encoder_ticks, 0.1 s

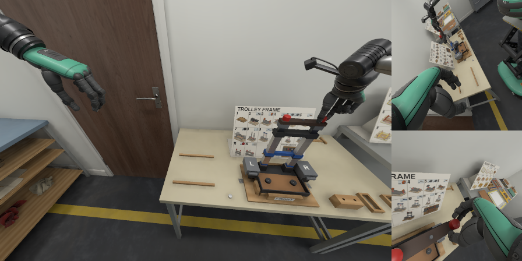R joints 124 63 -114 94 67 -86 81, 548 -406 1122, 0 1 -100, 62 -79 -1, 30, tips 15 24 125, 24 69 125, 7 69 126, -10 40 64, -22 39 58. L joints 71 69 -31 93 117 -106 -47, 409 335 1211, 0 0 -100, -17 99 0, 38, tips 15 -20 125, 24 -73 125, 7 -74 126, -10 -40 66, -21 -39 60. Torso joints 308. Base. Head 5 35. Camera 117 9 1376, 78 7 -62, 9 -100 -1
3455,2760,754,3118,2815,1064,2974,30,15,24,125,24,69,125,7,69,126,-10,40,64,-22,39,58,2860,2839,1692,3107,3376,844,1510,38,15,-20,125,24,-73,125,7,-74,126,-10,-40,66,-21,-39,60,308,0,0,2048,2106,2442

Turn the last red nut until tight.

3442,2862,793,3150,2875,1242,2612,31,15,24,125,24,69,125,7,70,126,-10,40,66,-21,39,60,2861,2837,1691,3104,3375,843,1509,38,15,-20,125,24,-73,125,7,-74,126,-10,-40,65,-21,-39,60,307,0,0,2048,2106,2441
